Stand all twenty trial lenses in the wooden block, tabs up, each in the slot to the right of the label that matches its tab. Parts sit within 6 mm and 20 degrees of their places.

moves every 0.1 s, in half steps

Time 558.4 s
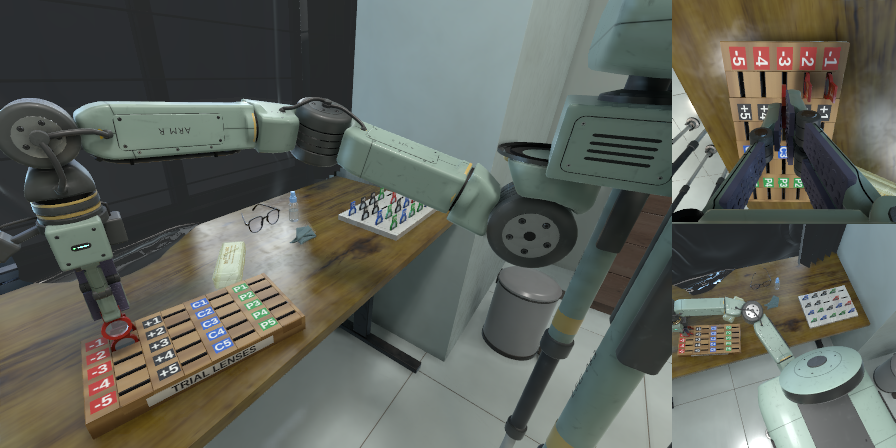C526 R421578337501600500438501578003e495524388

hold
R501500502
R501500502500502500500
R500500500
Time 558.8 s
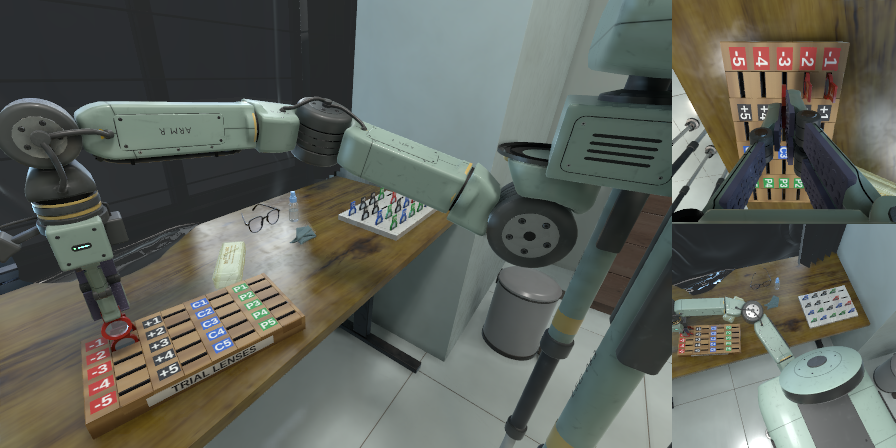C526 R421578337500600500438501579003e495524389

R500512500
R498530501
R498542501
R500546500
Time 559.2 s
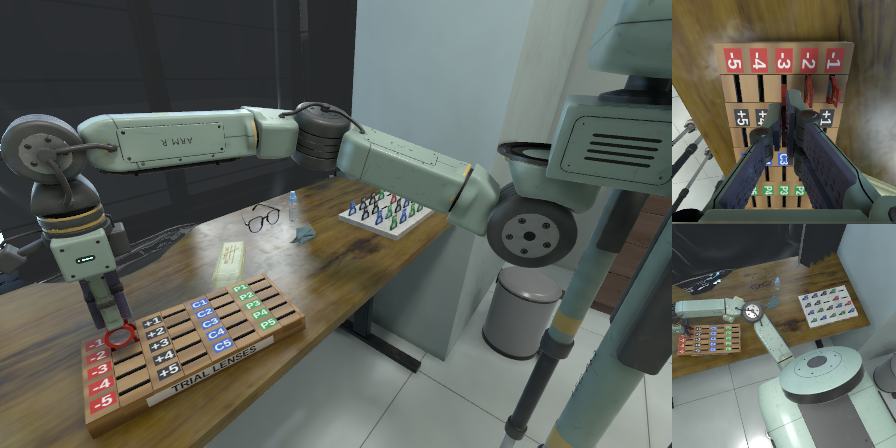C526 R421584337501600500439501579003e494527389

R501542502
R500536500
R500528500
R500520500
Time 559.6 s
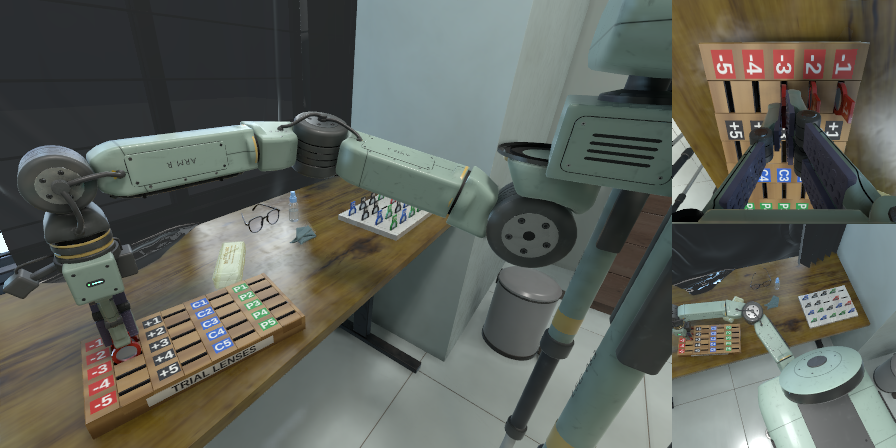C526 R421592337501600500439501579003e494530390

R500512500501500502512
R500506500
hold
hold
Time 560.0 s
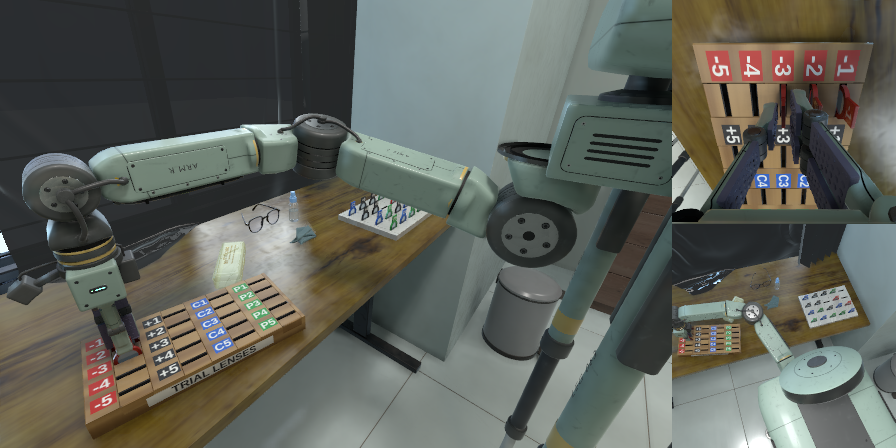C526 R421593337500600500439500579012e494531391

hold
hold
hold
hold
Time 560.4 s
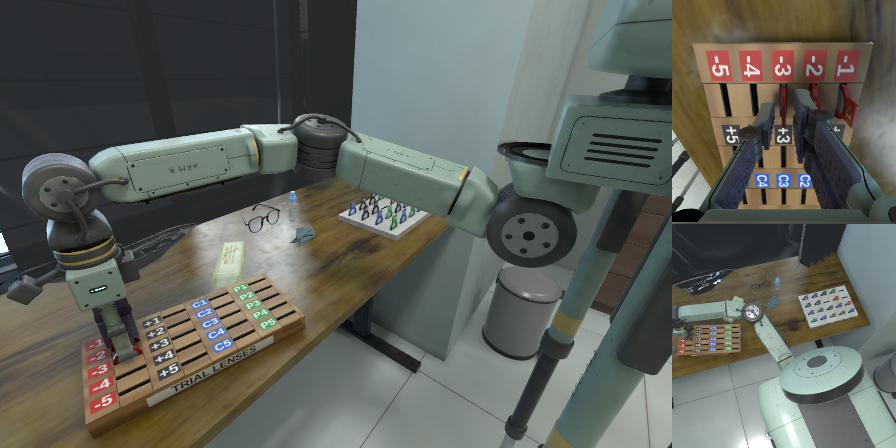C526 R421593337500600500439500579018e494531391

hold
hold
hold
hold
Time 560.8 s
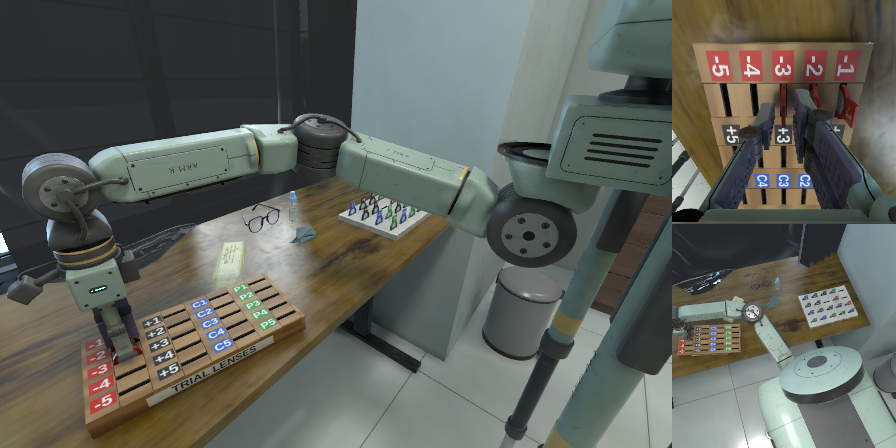C526 R421593337500600500439500579018e494531391

hold
hold
hold
hold
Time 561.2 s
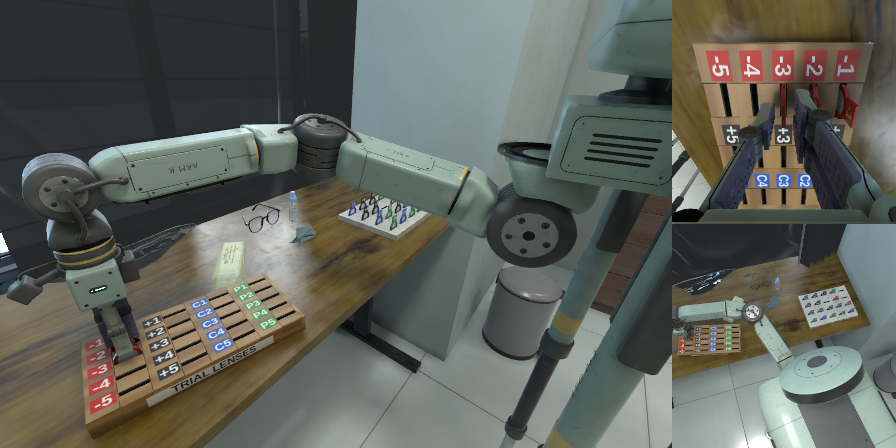C526 R421593337500600500439500579018e494531391

hold
hold
R505480504
R513460516
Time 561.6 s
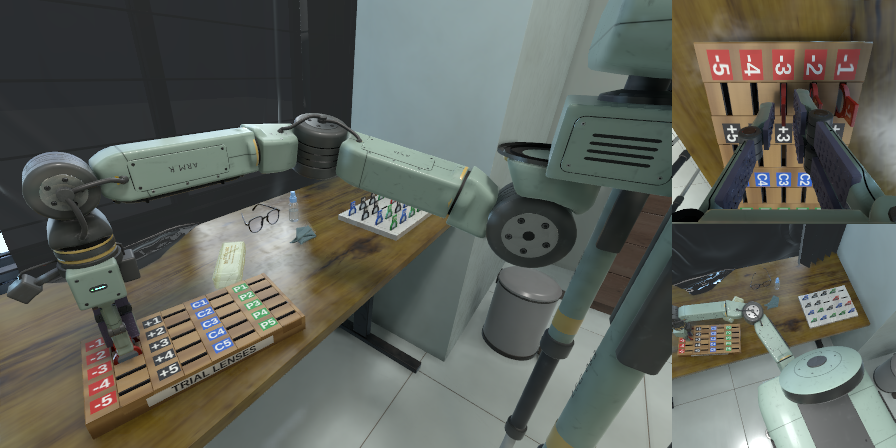C526 R421593337500600500439500579018e494530391

R533458541
R554468564
R566482578
R570494581
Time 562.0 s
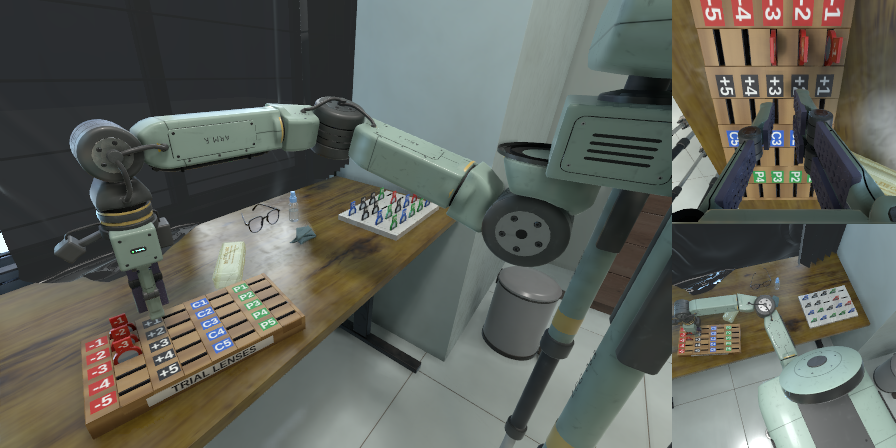C526 R432585349499600500439499579018e503524405

R570500585499498498500
R571500587
R572500584501498497500
R571500583501498497500
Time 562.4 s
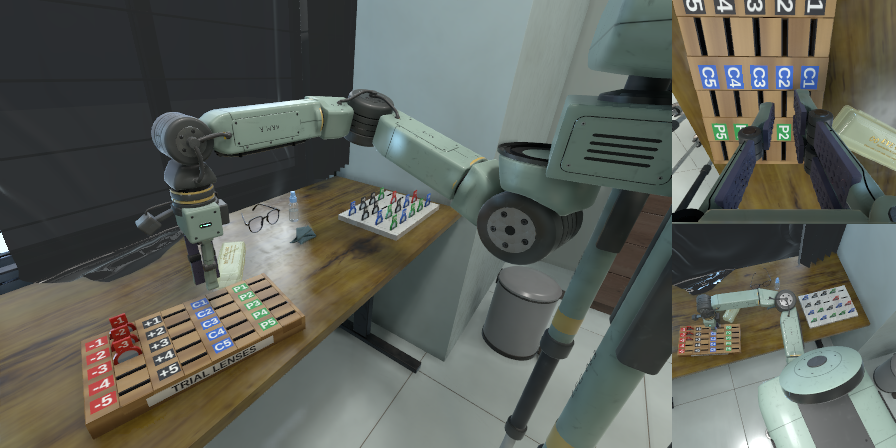C526 R447585368499600500438499578018e519522423

R571502583499496498500
R571500583499496498500
R571500583499496498500
R568500582501496497500
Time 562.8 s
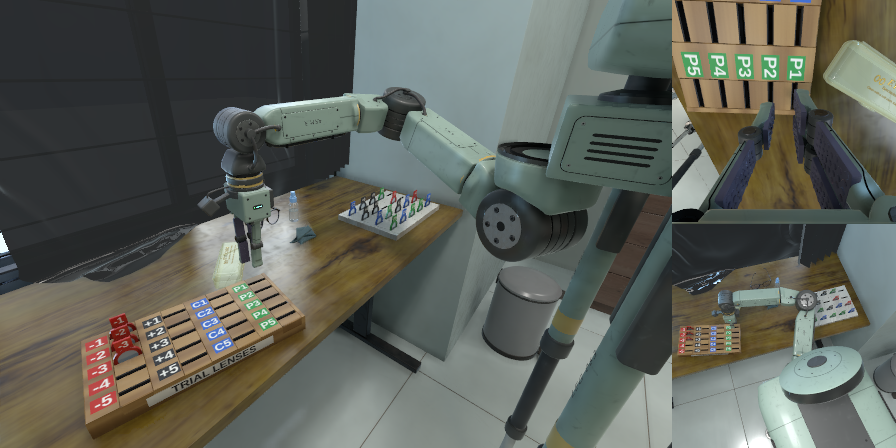C526 R463584386499600500436500576018e539522436

R568502582501496497500
R571502583500494500500
R571500583500494500500
R571500583501494497500
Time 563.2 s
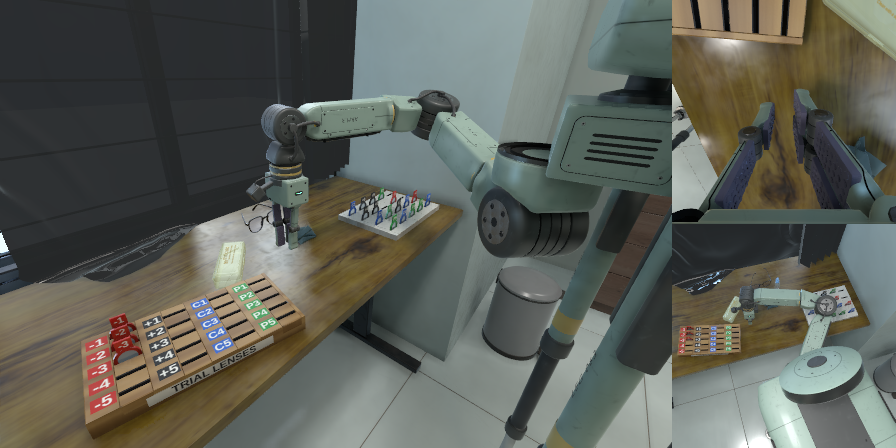C526 R478585404499600500433499574018e561523443

R568500582501494497500
R568500582
R572500584500496500500
R568500582500494500500
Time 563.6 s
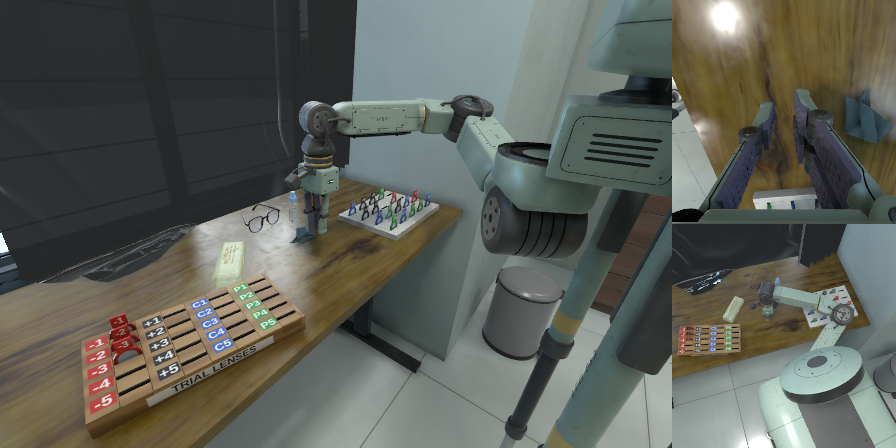C526 R491585420500600500430500572018e581526445

R569500584502494499500
R569500584502494499500
R571500583499494498500
R570500581499494498500
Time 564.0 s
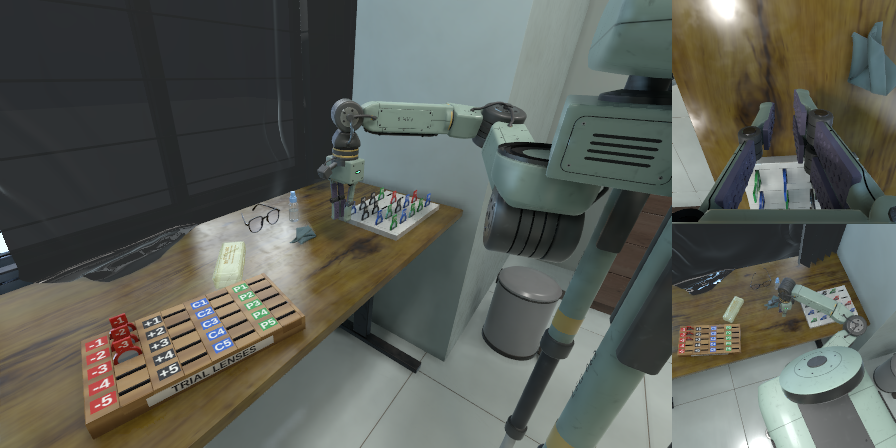C526 R509585441499600500426500568018e599529443

R569500584502496499500
R569500584502496499500
R570500581502496499500
R568500582502496499500
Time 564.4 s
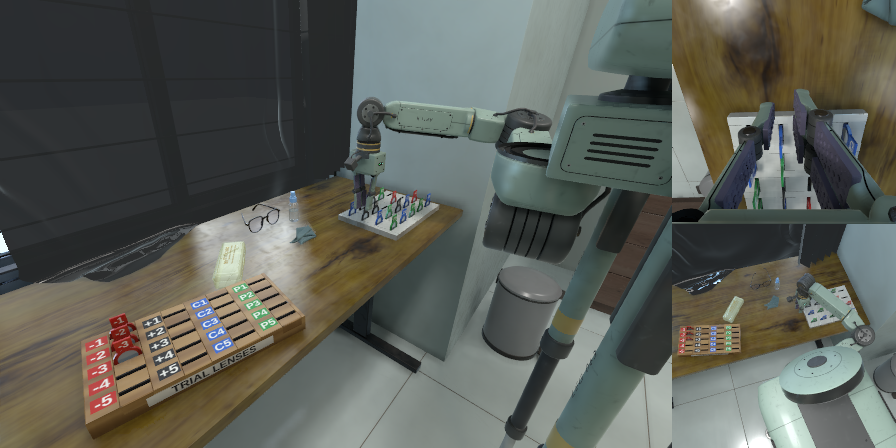C526 R524585459500600500424500565018e612532439

R569500584
R571500583500498500500
R571500583500496500500
R568500582
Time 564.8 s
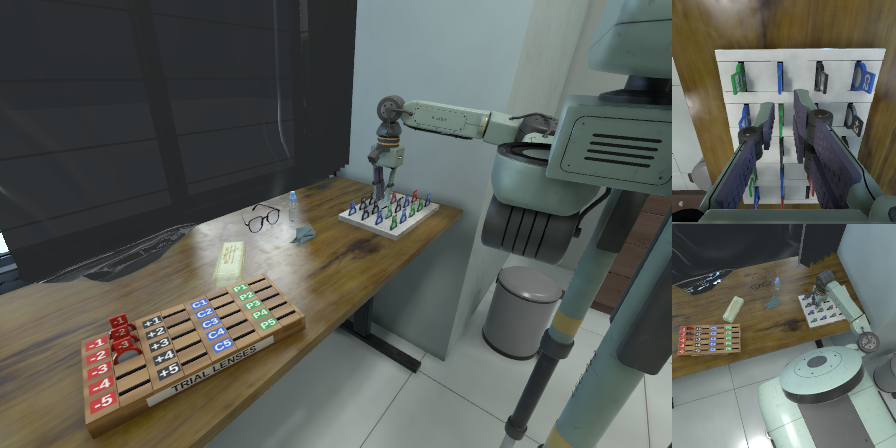C526 R540584478499600499423500563018e619535435

R565500581
R567500580
R569500579
R571500583
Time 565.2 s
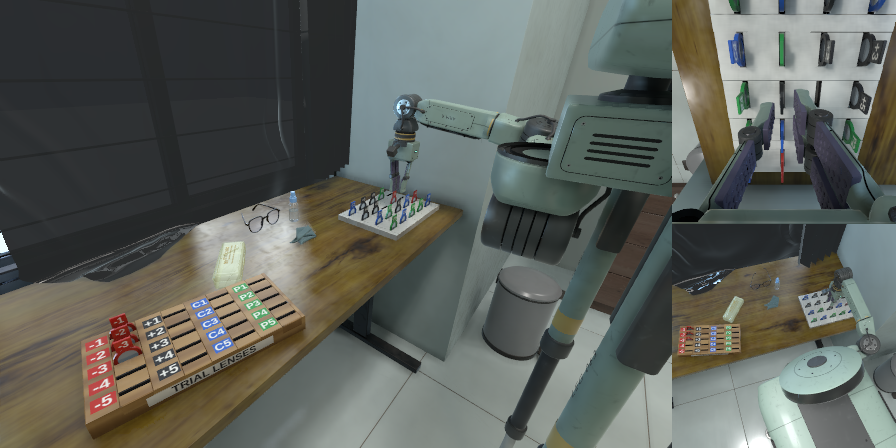C526 R555584495499600499422500563018e621536435

R568504582
R565506581
R554510569
R543516556
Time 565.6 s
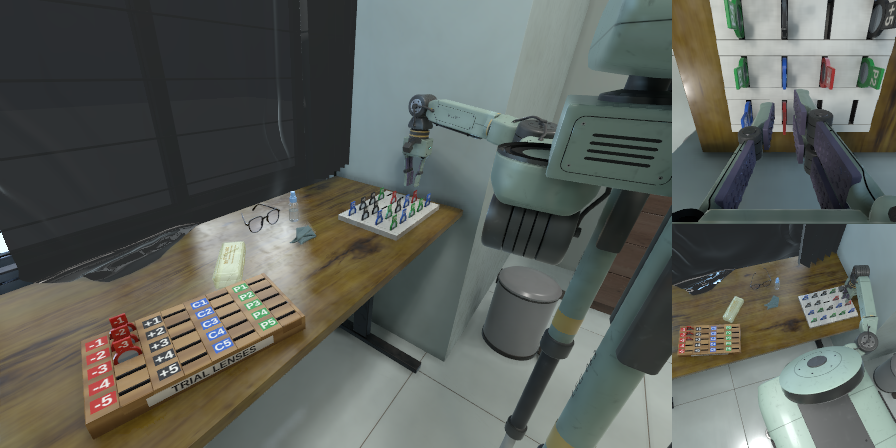C526 R568585511499600499422500563018e617537437

R528520537
R516520521
R505514509
hold
